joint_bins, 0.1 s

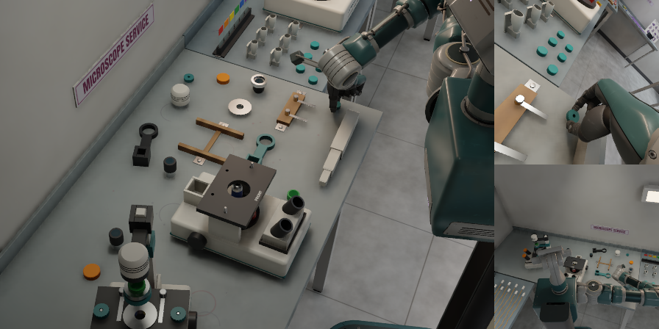R joints 86 100 -119 134 47 -98 149, 236 -445 21, -1 0 -100, -31 -95 0, 9, tips 15 29 124, 16 62 125, 6 44 65, -9 41 58, -21 40 53. Torso joints 640. Base. Camera 385 862 1186, 3 -68 -73, -99 -9 5

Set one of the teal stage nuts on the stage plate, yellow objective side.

131 131 136 133 132 122 121 0 128 128 128 128 128 128 128 129 127 127 129 127 128 128 127 128 128 128 128
